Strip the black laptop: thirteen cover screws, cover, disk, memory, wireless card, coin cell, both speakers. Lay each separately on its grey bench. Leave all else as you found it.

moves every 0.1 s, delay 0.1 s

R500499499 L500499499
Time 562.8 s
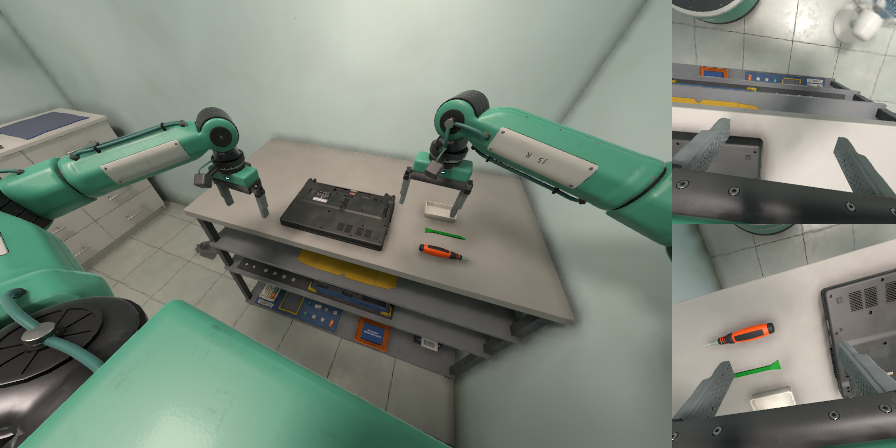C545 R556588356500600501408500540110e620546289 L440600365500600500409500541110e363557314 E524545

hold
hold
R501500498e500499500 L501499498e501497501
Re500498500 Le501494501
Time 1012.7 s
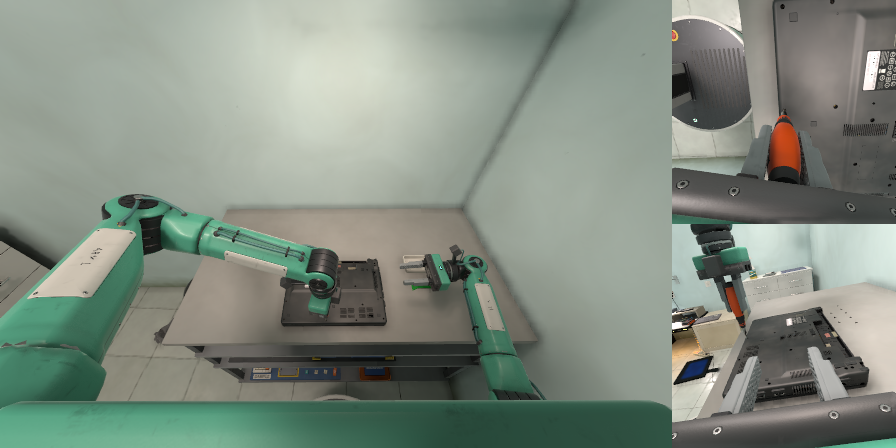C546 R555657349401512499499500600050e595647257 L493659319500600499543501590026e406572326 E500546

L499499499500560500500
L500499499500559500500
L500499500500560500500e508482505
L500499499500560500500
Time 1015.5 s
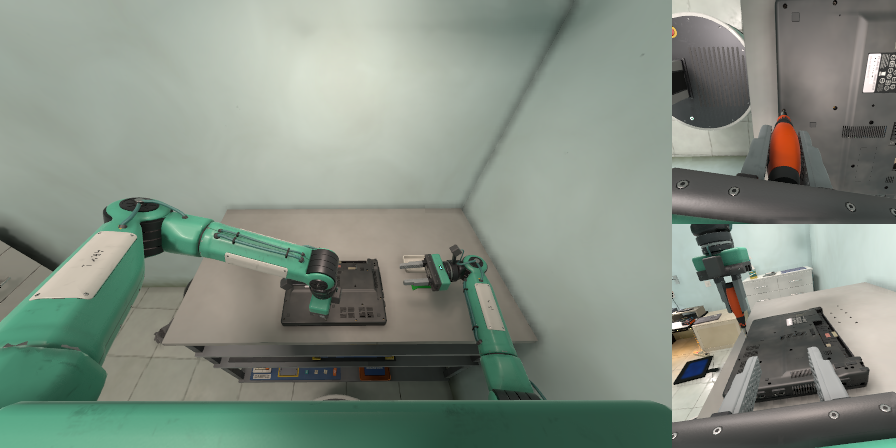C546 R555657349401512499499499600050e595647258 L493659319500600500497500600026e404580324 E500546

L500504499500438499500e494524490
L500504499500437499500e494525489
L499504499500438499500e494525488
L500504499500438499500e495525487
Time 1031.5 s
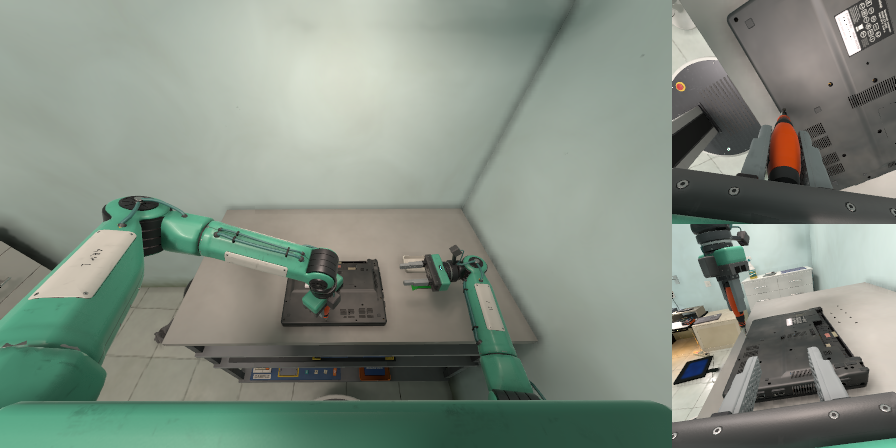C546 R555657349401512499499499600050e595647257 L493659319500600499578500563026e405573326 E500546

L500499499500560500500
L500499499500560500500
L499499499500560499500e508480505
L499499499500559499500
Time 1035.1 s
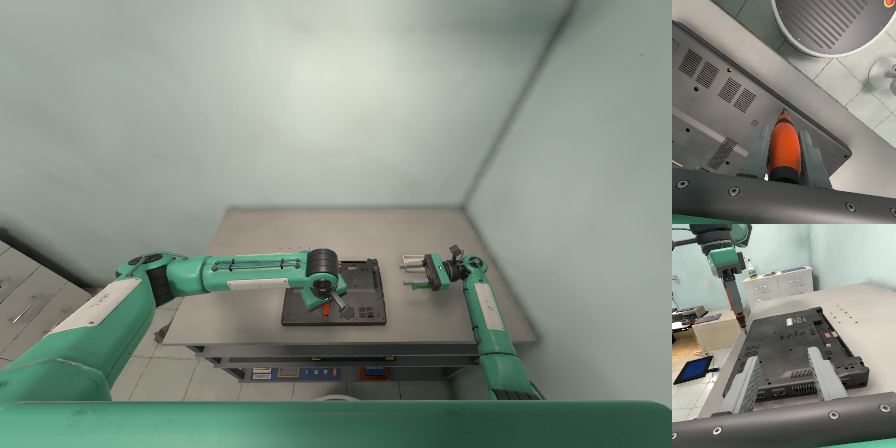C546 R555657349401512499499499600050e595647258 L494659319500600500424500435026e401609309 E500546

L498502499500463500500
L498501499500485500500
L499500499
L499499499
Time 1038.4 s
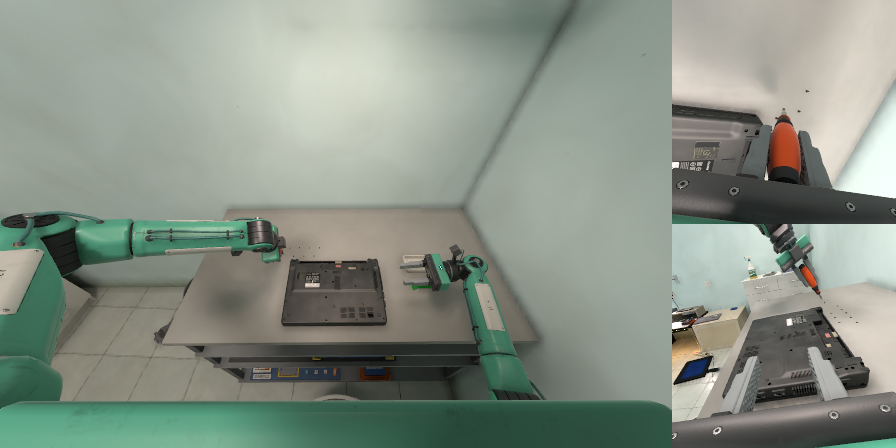C546 R555657349401512499499500600050e595647257 L448662374500589546492454588026e375572308 E500546

L498511502501504502500
L500506498
L501503496
L500502497500500500500
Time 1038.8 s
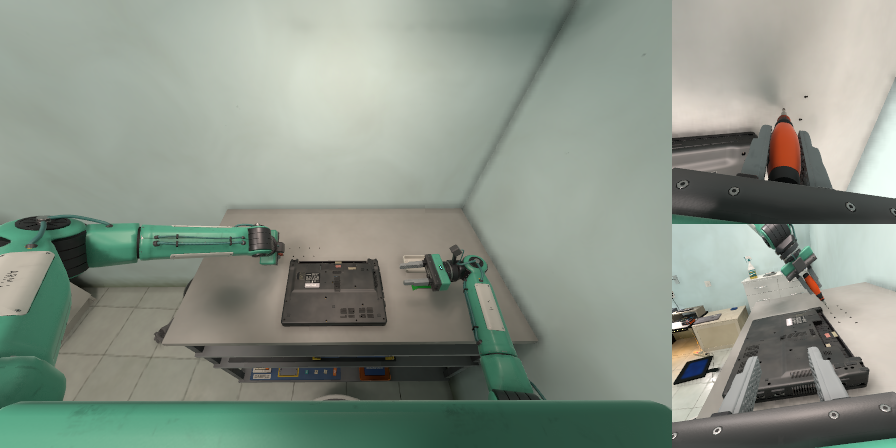C546 R555657349401512499499499600050e595647257 L447667376500588548498452588026e376574308 E500546

L500501497
L500501496
L500501495
L500499495
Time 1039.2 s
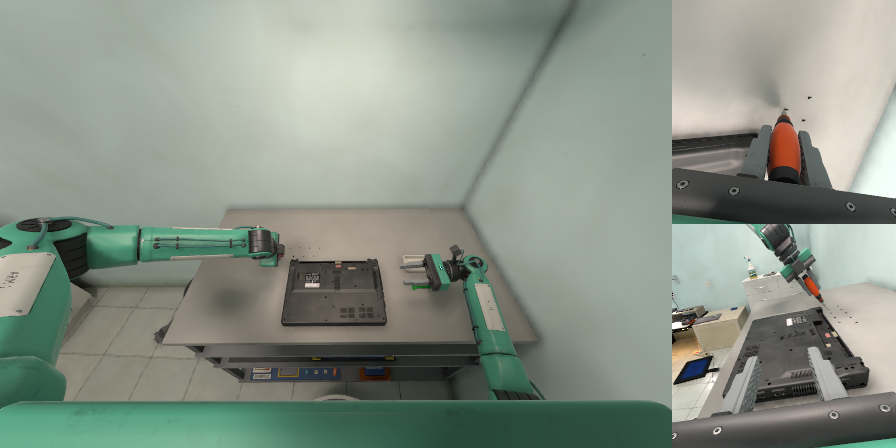C546 R555657349401512499499500600050e595647257 L447668375500588547499453588026e375575308 E500546

L500494494
L500489493
L500484494
L500481497
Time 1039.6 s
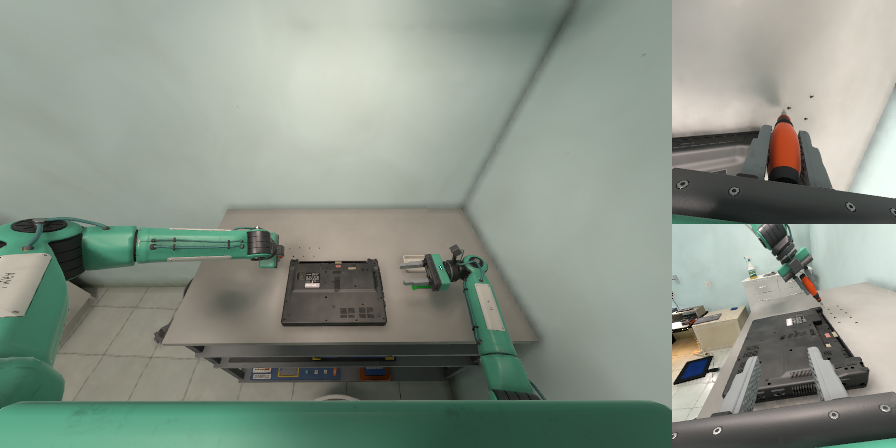C546 R555657349401512499499499600050e595647257 L447665372500588547498453588026e373573307 E500546

L500479498
L500481499
L500488499
hold
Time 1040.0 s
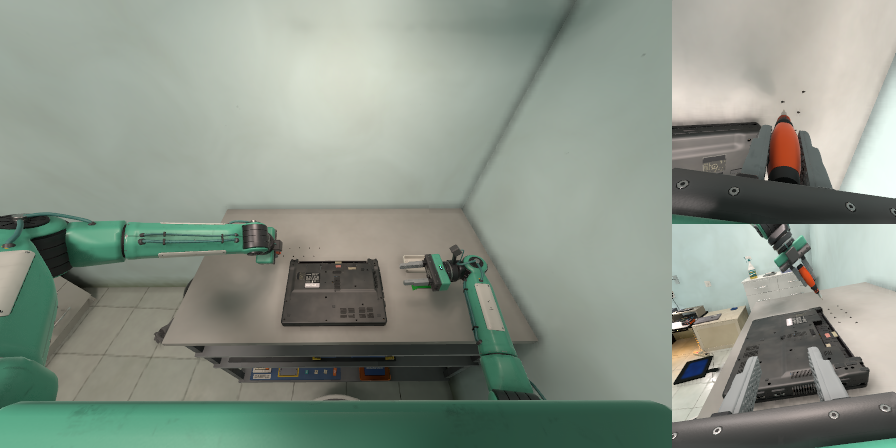C546 R555657349401512499499500600050e595647257 L447657372500588548498452588026e372570306 E500546

hold
L501499493499509504500
L502498486497520508500e500488502
L503497477495533513500e500480503
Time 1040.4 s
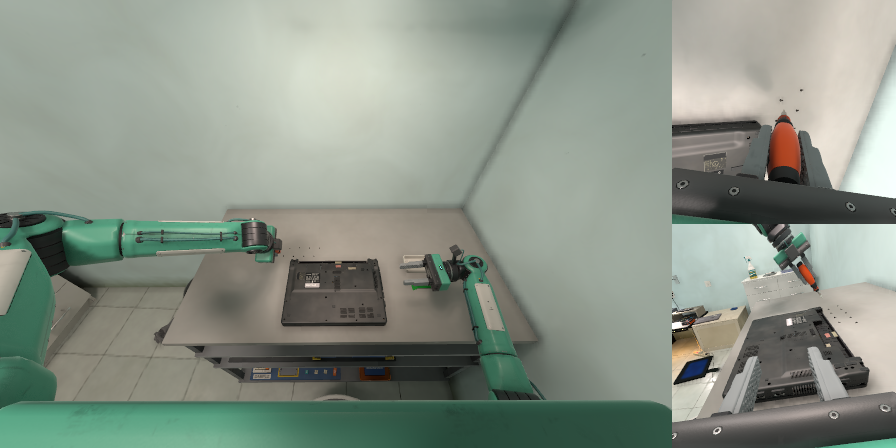C546 R555657349401512499499500600050e595647257 L447657370501589546509454588026e371567306 E500546

L505496472494542517500e502476505
L507496469493547519500e506473508
L508497469493548520500e511471512
L508497469493548520500e511481511
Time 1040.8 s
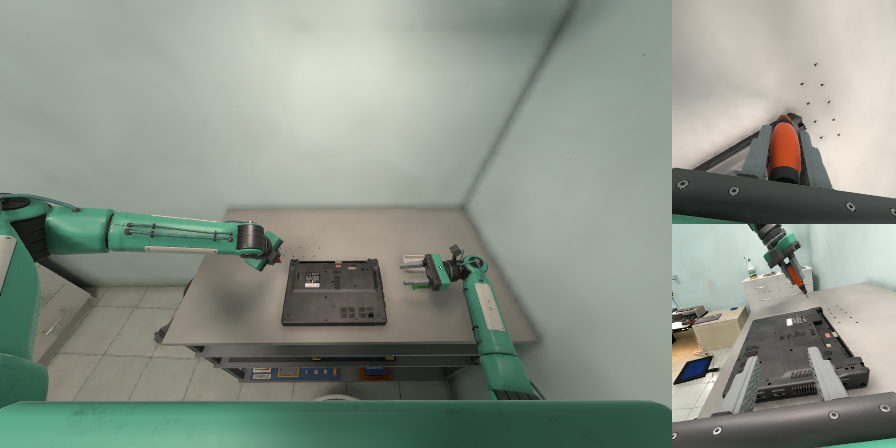C546 R555657349401512499499499600050e595647257 L449656359504593536569471566026e373556309 E500546

L509497468493548519500e509490507
L507498467493549515500e501499502
Re500501502 L506499468493550512500e499499499
L506498468493552510500e496501497
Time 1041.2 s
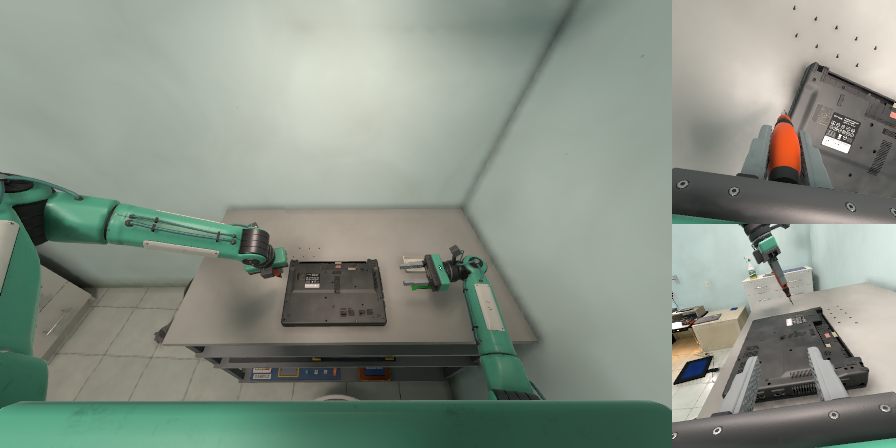C546 R555657349401512499499499600050e595647257 L453655345502597524600497503026e374554310 E500546

L507497469493552509500e500497500
L507498469493551508500e503500502
L509499469493551508500e509496507
L509501469493548507500
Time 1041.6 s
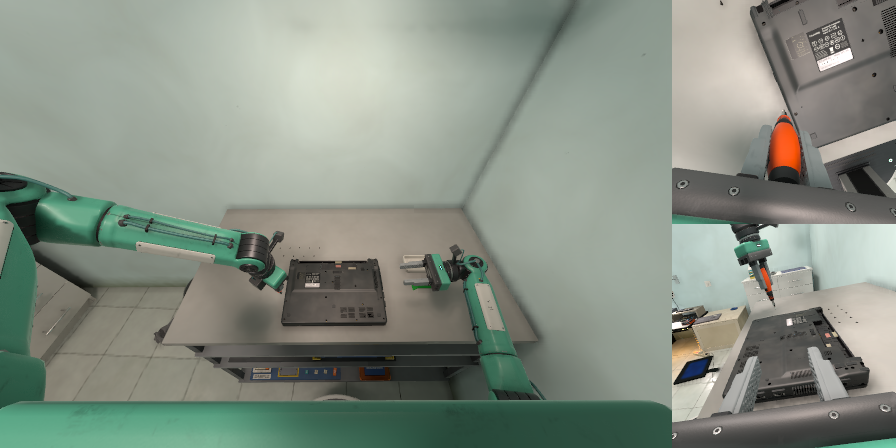C546 R555657349401512499499499600050e595647257 L456655332503599512574506433026e376553311 E500546

L509503469493543506500
L507504475494531503500
L504505482495518501500
L502503490497508500500
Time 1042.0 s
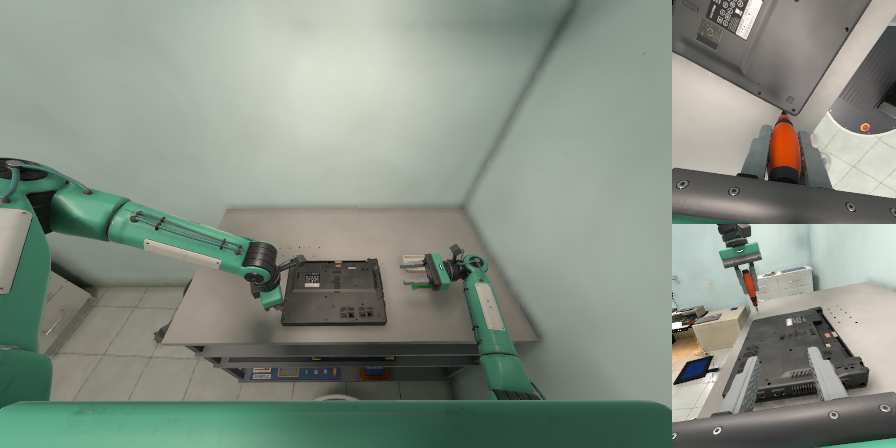C546 R555656349401512499499500600050e595647257 L459656321500600501527501404026e381550315 E500546

L500501496
hold
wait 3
L501499499
hold
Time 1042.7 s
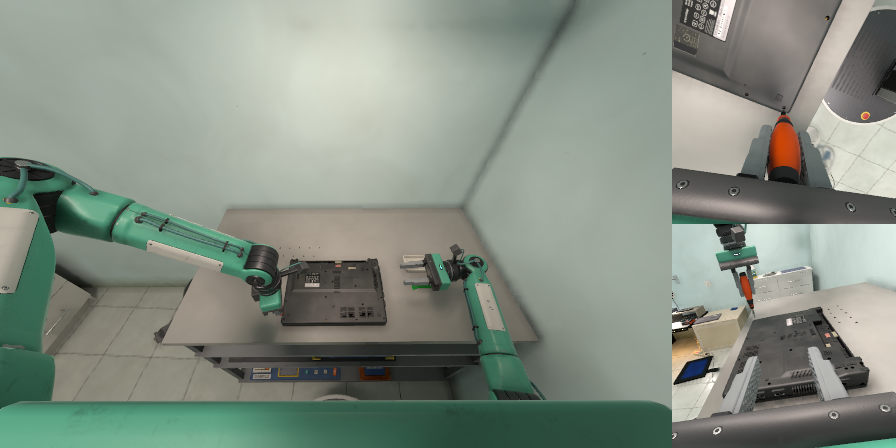C546 R555656349401512499499500600050e595647257 L459657319500600500523499403026e381551315 E500546

hold
hold
L500503499
L500506499
L500506499
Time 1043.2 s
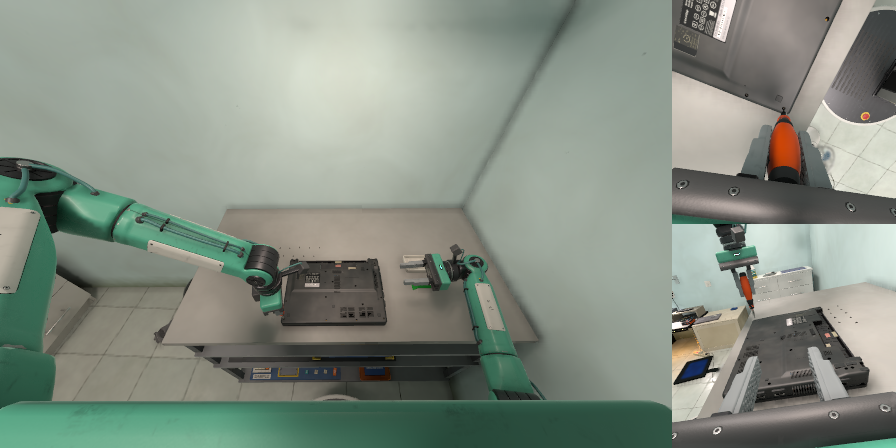C546 R555656349401512499499499600050e595647257 L460658319500600500523500403026e382552316 E500546

L500503499
L500503499
L500504499500496500500
L500505499500475500500
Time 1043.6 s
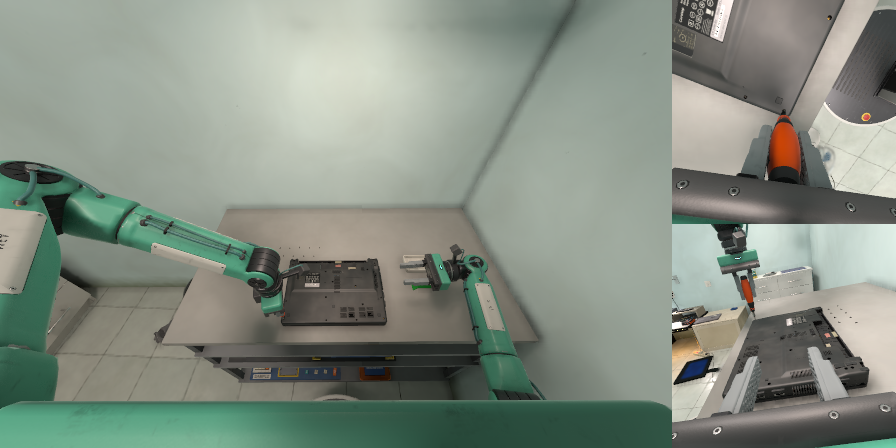C546 R555656349401512499499499600050e595647257 L460659319500600500524500403026e382553316 E500546

L500505499500453500500
L499505499500442500500
L499504499500439499500e491520492
L499504499500439499500e492519492
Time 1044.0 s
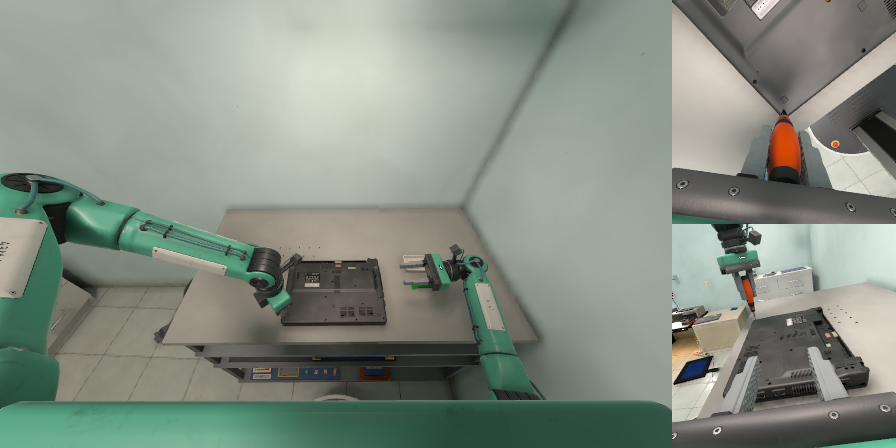C546 R555656349401512499499499600050e595647258 L460659320500600500579500439026e378559313 E500546

L499504499500439500500e494519493
L500504499500439500500e493521492
L500504499500439500500e493520492
L499504498500439499500e493518491
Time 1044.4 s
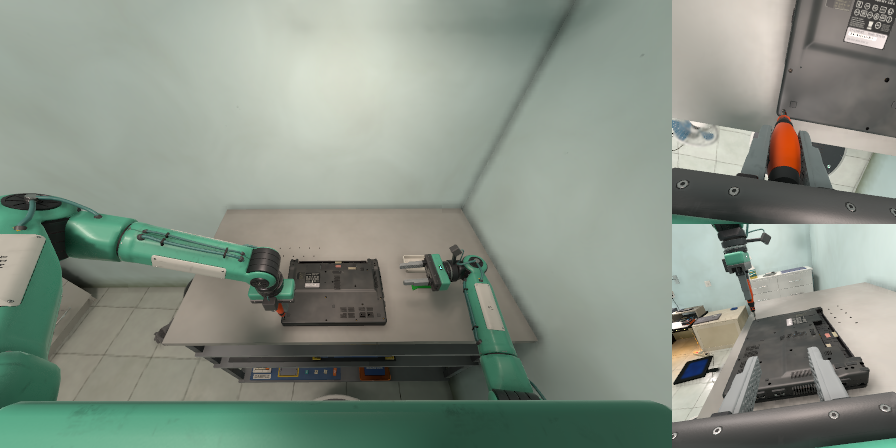C546 R555657349401512499499499600050e595647258 L460660320499600500597501523026e376567310 E500546

L499504498500438499500e493519490
L500504498500439499500e495519491
L500504498500439499500e497518492
L500504499500439499500
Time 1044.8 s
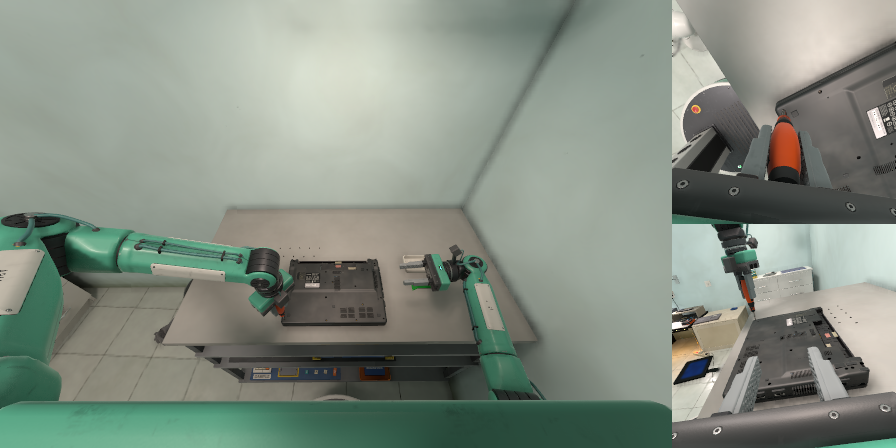C546 R555657349401512499499499600050e595647258 L460660320500600500542500591026e373573307 E500546

L500505499500439499500
L500505499500439499500
L500504499500439499500e497517491
L501504499500438499500e498516492
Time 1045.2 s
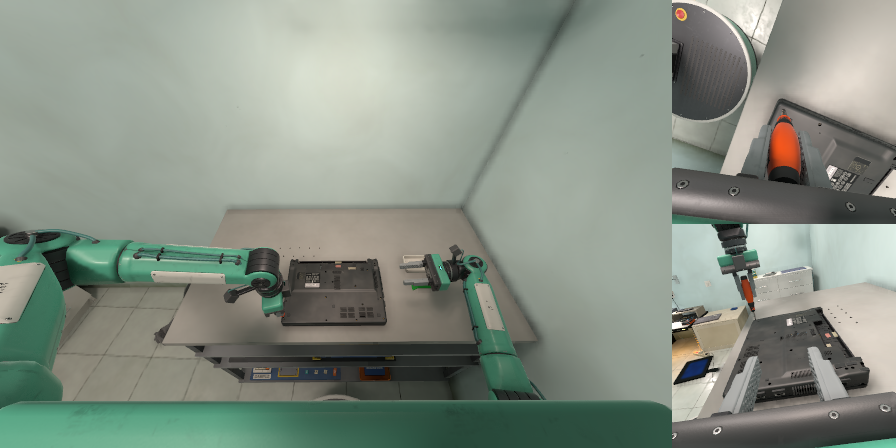C546 R555657349401512499499499600050e595647258 L460660320500600500456500590026e371580303 E500546

L501504499501439499500e498517491
L501504499501439499500e498518490
L500505499501438499500e498518489
L500505500501439499500e499518490
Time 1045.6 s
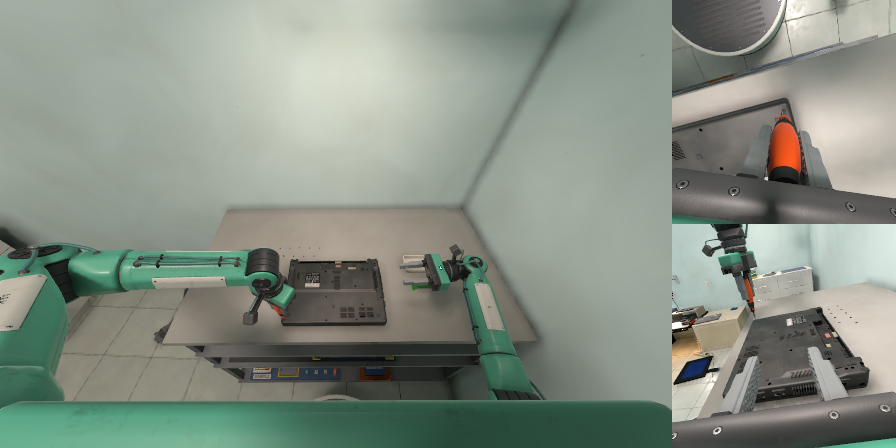C546 R555657349401512499499499600050e595647258 L460660320500600500402500521026e371587300 E500546

L500504500500438499500e499519489
L500504500500439499500e500519489
L500504500501439500500e500518490
L500504499501439500500e501518490
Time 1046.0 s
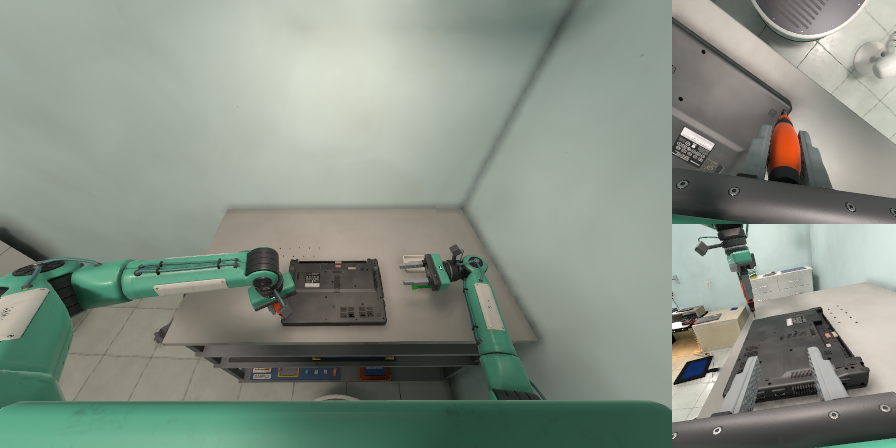C546 R555657349401512499499499600050e595647258 L460659320500600499422499437026e371594296 E500546

L500505499501442500500e501517490
L500505499501463500500
hold
hold
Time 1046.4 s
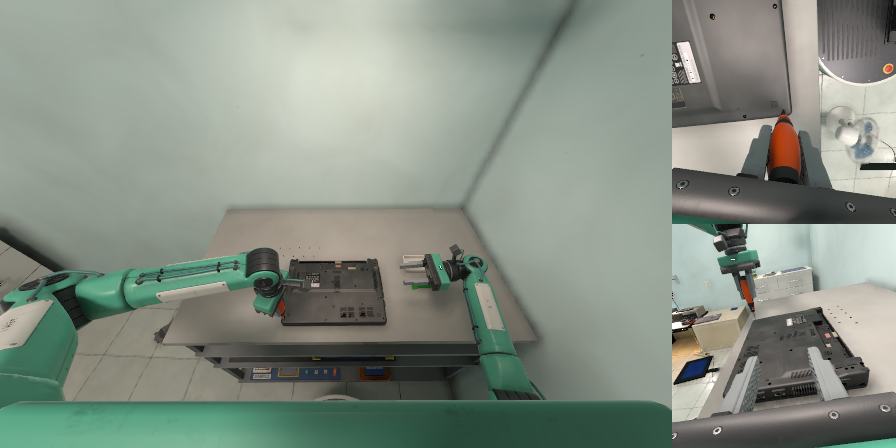C546 R555657350401512499499499600050e595647258 L460659320500600500477500403026e371598294 E500546

L499505500500499499500
hold
hold
hold
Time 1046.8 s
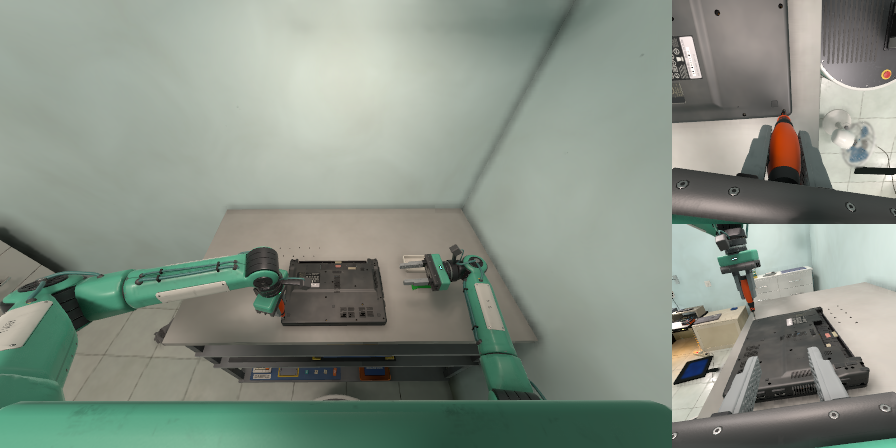C546 R555657350401512499499499600050e595647258 L460659320500600500478500403026e371598293 E500546

L500501499
L500498499501504500500
L500498499501525500500
L500498499500547500500
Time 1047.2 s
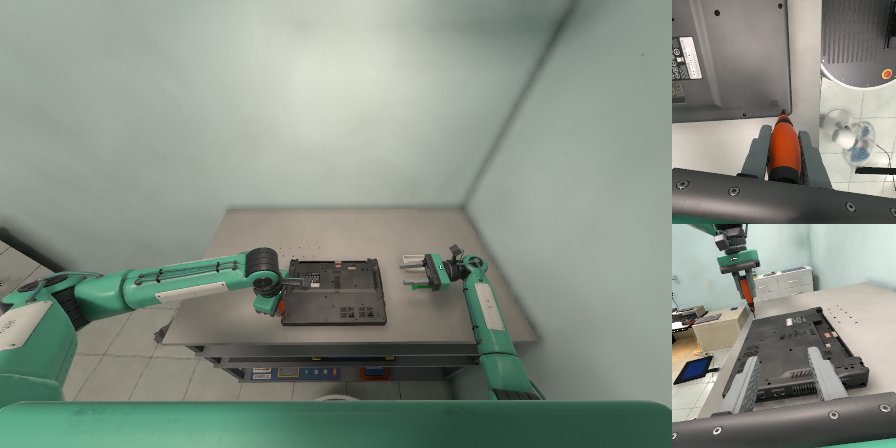C546 R555656349401512499499500600050e595647258 L460659320500600500471500404026e371597293 E500546

L499498498500558500500e499483509
L499498499500560500500
L500499499500560500500
L500499499500560500500e501484510
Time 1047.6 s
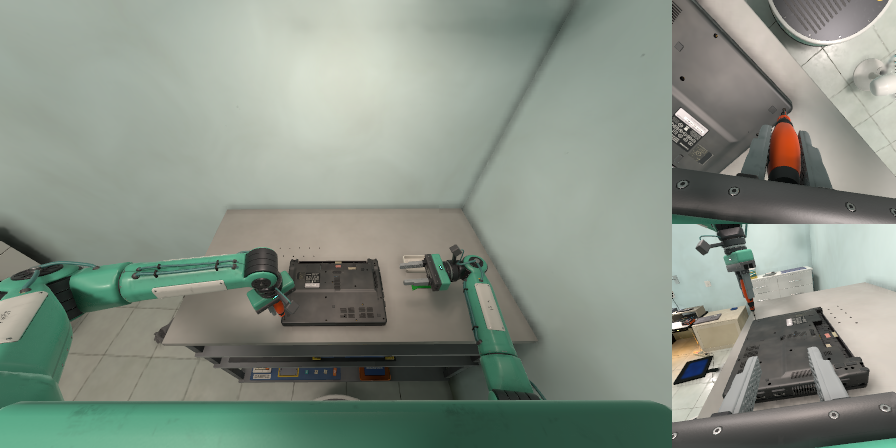C546 R555657349401512499499499600050e595647258 L460659319500600500409501458026e370590297 E500546

L500499499500560500500
L499499499500559500500
L500499499500560500500e503485509
L500499499500560501500
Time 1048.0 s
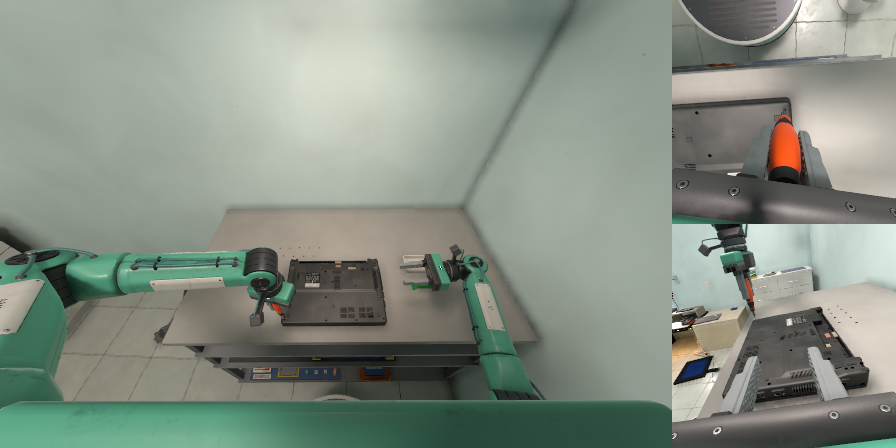C546 R555656349401512499499500600050e595647257 L460659319501600500410501545026e370583300 E500546

L500499499500560500500e504484510
L500500499500560500500
L500499500500560500500
L500499499500560500500e504484509
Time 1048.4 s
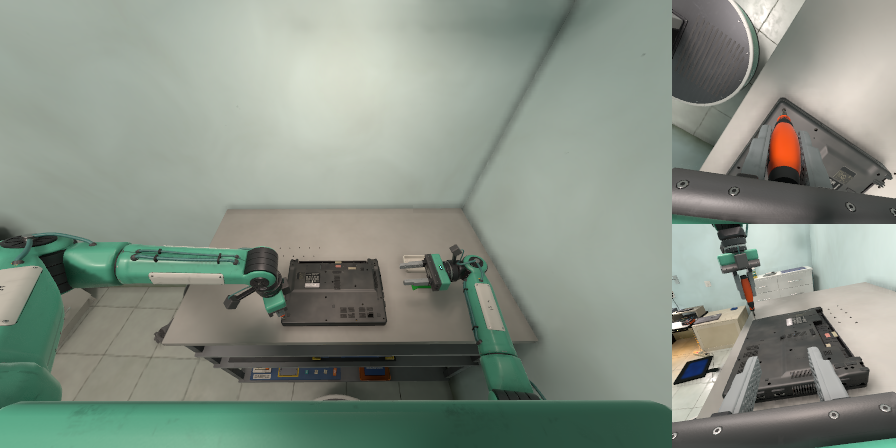C546 R555656349401512499499500600050e595647257 L460659319500600499479501598026e372577304 E500546

L500499499500561500500
L500499499500560500500
L500499499500559500500e505485508
L500499499501560500500
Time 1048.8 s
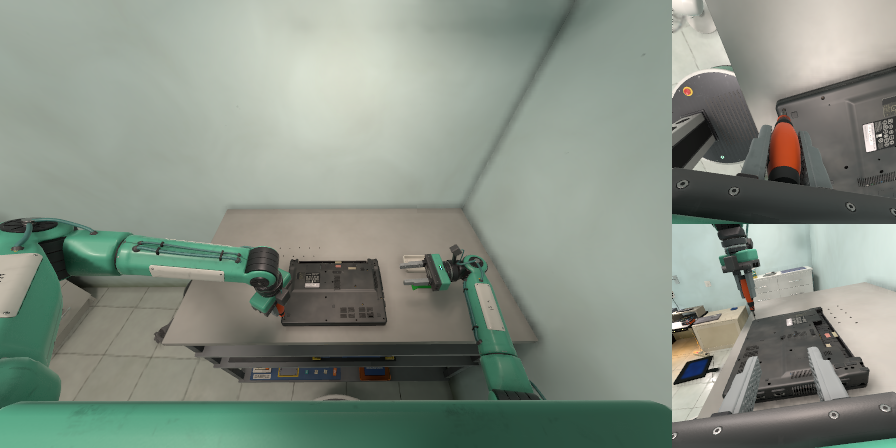C546 R555656349401512499499500600050e595647257 L460659319500600499563501577026e374570307 E500546

L500499499501560500500
L500499499500560500500e508483509
L501499499500560500500
L501499499500560500500
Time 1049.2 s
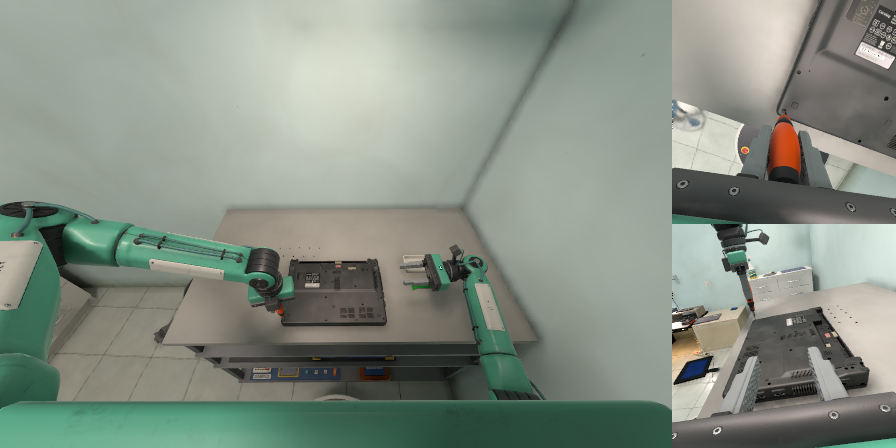C546 R555657349401512499499499600050e595647257 L460659320500600500600500499026e376564311 E500546

L500499499500560500500
L500499499500559500500
L500499499500560500500e509482508
L500499499500556500500
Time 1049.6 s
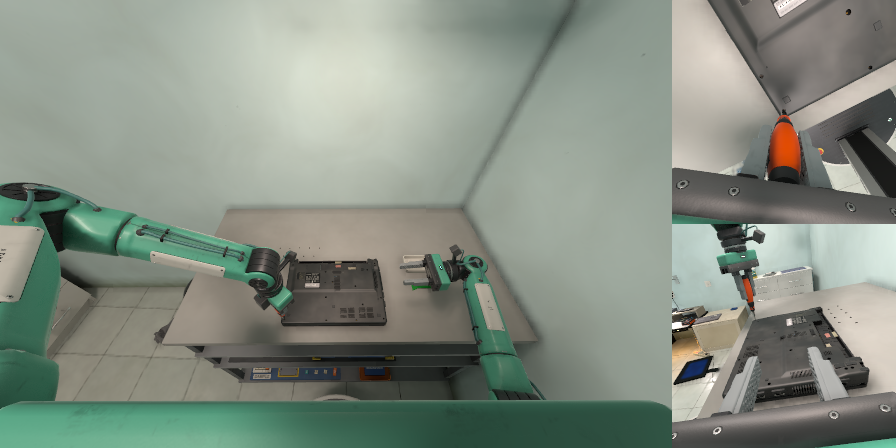C546 R555657349401512499499499600050e595647257 L460659319500600500562500421026e380557314 E500546

L500502499500535500500
L500505499500509500500
L499504499500477500500
L499505499500453500500
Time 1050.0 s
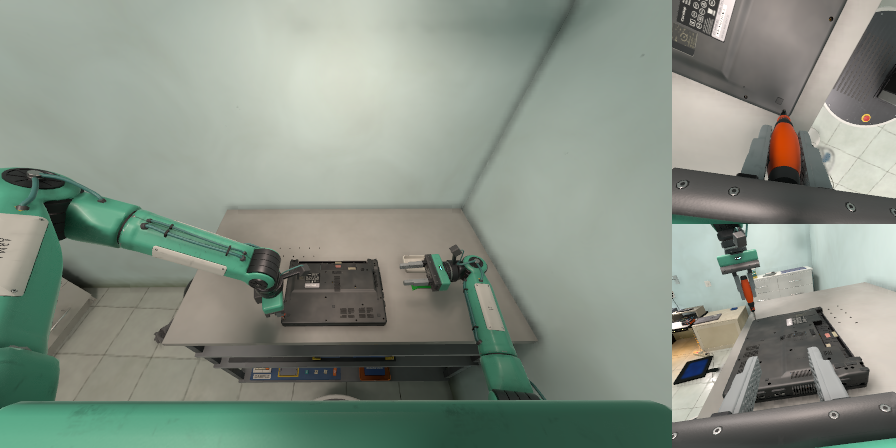C546 R555657349401512499499499600050e595647258 L460660320500600500529500404026e380556315 E500546

L499505499500441500500
L499505499500438499500e492518493
L499505499500438499500
L499505499500438499500
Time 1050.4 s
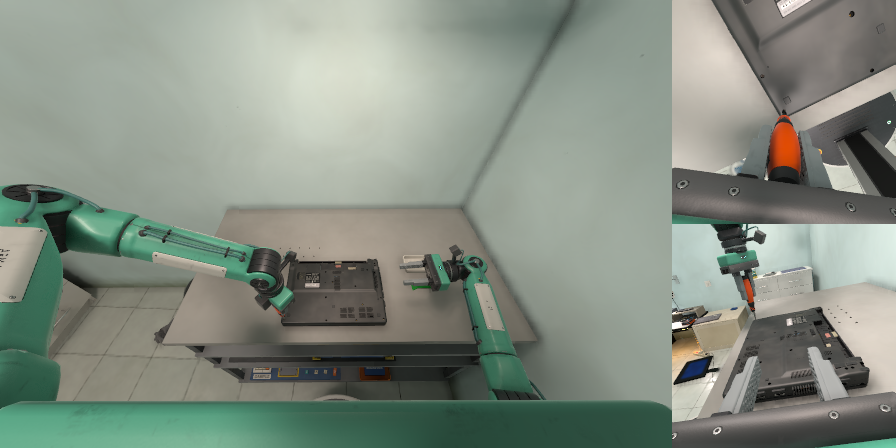C546 R555657349401512499499499600050e595647258 L460659320500600500591500458026e377562312 E500546

L499505499500438500500
L499505499500438499500
L500505498500439499500
L500505498500438499500e496518492
